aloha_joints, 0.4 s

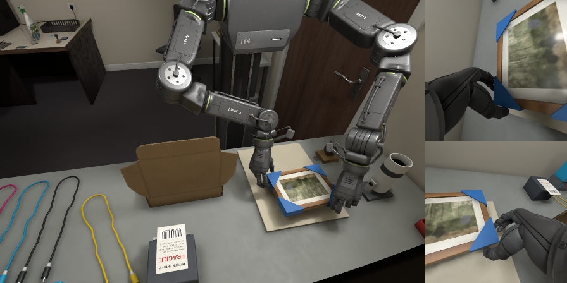R joints 61 28 -102 100 27 -73 140, 484 -56 72, 7 38 -92, 74 -64 -21, 46, tips 13 10 105, 20 69 105, 5 68 105, -8 34 55, -18 33 50. L joints 80 20 -123 65 77 -29 10, 607 124 71, 0 29 -96, -68 70 21, 46, tips 12 -10 105, 20 -69 106, 5 -68 106, -8 -34 55, -18 -33 50. Torso joints 885. Base. Camera 879 -330 650, -72 14 -68, 19 98 0
[1.394, 0.353, -2.149, 1.131, 1.352, -0.499, 0.168, 0.57, 0.012, -0.010, 0.105, 0.020, -0.069, 0.106, 0.005, -0.068, 0.106, -0.008, -0.034, 0.055, -0.018, -0.033, 0.050, 1.068, 0.494, -1.786, 1.743, 0.463, -1.273, 2.439, 0.57, 0.013, 0.010, 0.105, 0.020, 0.069, 0.105, 0.005, 0.068, 0.105, -0.008, 0.034, 0.055, -0.018, 0.033, 0.050, 0.885, 0.000, 0.000, 0.000]

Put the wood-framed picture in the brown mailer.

[1.387, 0.356, -2.138, 1.105, 1.387, -0.499, 0.116, 0.61, 0.013, -0.008, 0.105, 0.020, -0.070, 0.105, 0.005, -0.070, 0.106, -0.008, -0.034, 0.054, -0.018, -0.033, 0.050, 1.062, 0.514, -1.789, 1.768, 0.451, -1.277, 2.446, 0.61, 0.012, 0.009, 0.105, 0.020, 0.070, 0.105, 0.005, 0.070, 0.105, -0.008, 0.034, 0.056, -0.018, 0.033, 0.050, 0.885, 0.000, 0.000, 0.000]
